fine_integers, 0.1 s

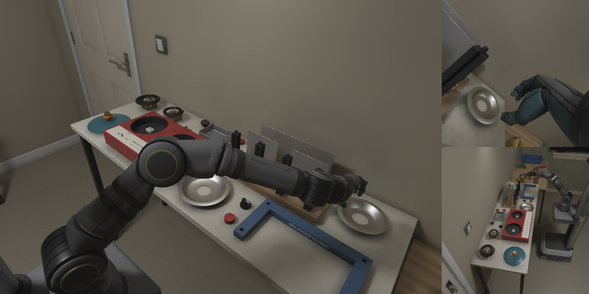R 610 -362 1040, 40 -21 -89, 87 -24 44, 36, tips 13 15 105, 18 64 106, 4 64 105. Base. Camera -10 -416 1543, 65 51 -56, 63 -77 2
60980,-36204,103954,21757,16179,2774,3650,1270,1468,10467,1767,6381,10561,352,6376,10537,0,0,0

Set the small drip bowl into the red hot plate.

64816,-37226,99632,21767,16048,3301,1989,1370,3268,10067,1767,5181,10261,352,5776,10337,-1,1,0
